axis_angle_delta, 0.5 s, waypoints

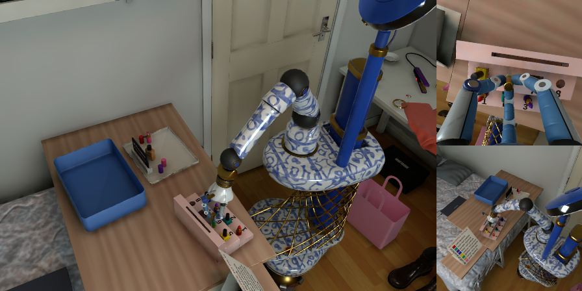R 529 262 119, 28 16 -95, 2 -99 -16, 12, tips 0 -15 145, 12 6 146, -11 6 145. Base. Camera 796 1110 1326, -22 -69 -69, -95 30 2

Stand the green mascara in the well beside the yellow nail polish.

position: 0.0 0.0 -0.9; gripper: 0.0; thumb: 0.1 1.0 -0.6; index: -0.9 -0.9 -0.6; middle: 0.6 -0.5 -0.4
base: 0.0 0.0 0.0
